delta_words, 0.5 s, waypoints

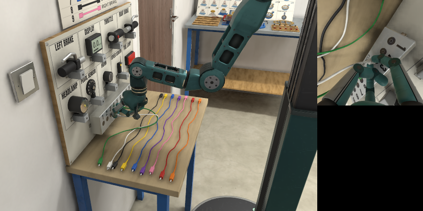R -168 612 992, -63 75 19, -72 -66 22, 21, tips 0 29 106, 11 6 150, -13 7 151. Base. Camera 1511, 0 50 87, 100 0 0

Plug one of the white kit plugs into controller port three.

R left 23 down 1 away 6 tipaway 0 close 15t500499498i488493493m513492492 B500500500
